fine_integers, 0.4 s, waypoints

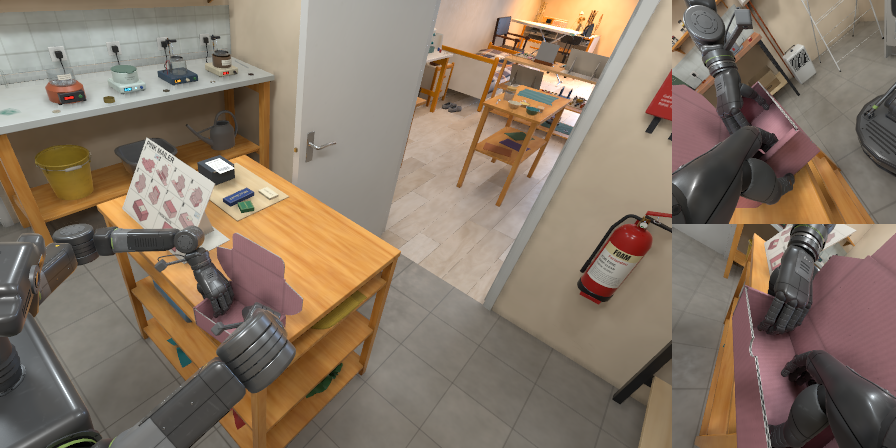R 505 -7 867, 1 1 -100, 50 87 1, 71, tips 15 2 124, 21 88 125, 4 89 125, -13 89 122, -28 91 108. L 477 146 871, 0 0 -100, -2 100 0, 20, tips 15 -38 123, 21 -74 124, 4 -72 124, -13 -69 121, -28 -73 109. Base. Camera 98 -566 1807, 63 49 -60, 67 -73 11
50496,-679,86658,8031,30295,165,7116,1502,222,12380,2114,8800,12537,387,8876,12476,-1260,8922,12195,-2767,9124,10847,47683,14626,87123,350,-31380,-30,1973,1502,-3783,12332,2110,-7353,12449,391,-7159,12401,-1263,-6926,12135,-2766,-7330,10930,0,0,0

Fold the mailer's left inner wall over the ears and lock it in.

50301,-830,85606,8005,30330,303,6877,1514,478,12476,2120,8771,12541,391,8815,12506,-1258,8938,12195,-2768,9120,10849,47756,14539,87118,342,-31388,-8,34,1441,-4408,12156,2063,-6575,12426,386,-6399,12312,-1265,-6789,12094,-2737,-7093,10930,-8,5,4
